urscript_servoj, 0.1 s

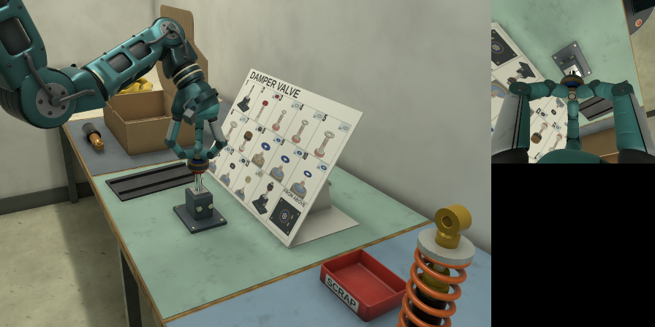R joints -21 11 99 -40 -100 -109, 450 67 147, 1 0 -100, -48 88 0, 14, tips 0 -16 136, 12 7 136, -14 8 136. Torso joints 813. Base. Camera 128 -654 501, 47 77 -42, 86 -51 3
servoj([-0.3667, 0.1948, 1.7288, -0.7039, -1.7472, -1.8983])
rq_move(231)
set_thumb([0.000, -0.016, 0.136])
set_index([0.012, 0.007, 0.136])
set_middle([-0.014, 0.008, 0.136])
set_torso([0.813])
set_base([0.000, 0.000, 0.0000])

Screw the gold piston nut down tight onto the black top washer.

servoj([-0.3684, 0.2377, 1.6679, -0.7336, -1.8553, -1.7575])
rq_move(255)
set_thumb([0.000, 0.005, 0.118])
set_index([-0.014, -0.008, 0.107])
set_middle([0.013, -0.008, 0.108])
set_base([0.000, 0.000, -0.0003])
